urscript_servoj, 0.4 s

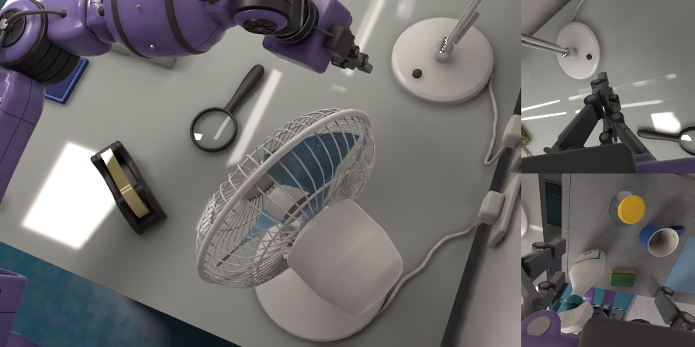R joints 158 49 -81 81 -59 105 -109, 562 41 1117, 0 0 -100, 0 -100 0, 128. L joints -44 94 92 77 85 -82 -24, 489 738 993, 30 32 -90, -12 -92 -37, 0. Torso joints 252. Camera 657 280 1769, -26 29 -92, 91 39 -14
servoj([2.7548, 0.8488, -1.4118, 1.4138, -1.0333, 1.8348, -1.9092]) # right
rq_move(0) # right
servoj([-0.7685, 1.6465, 1.5983, 1.3374, 1.4773, -1.4370, -0.4259]) # left
rq_move(255) # left
set_torso([0.252])

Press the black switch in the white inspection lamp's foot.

servoj([2.7543, 0.8481, -1.4122, 1.4119, -1.0330, 1.8358, -1.9105]) # right
servoj([-0.7670, 1.7636, 1.3771, 1.1891, 1.4719, -1.0712, -0.4775]) # left
rq_move(254) # left
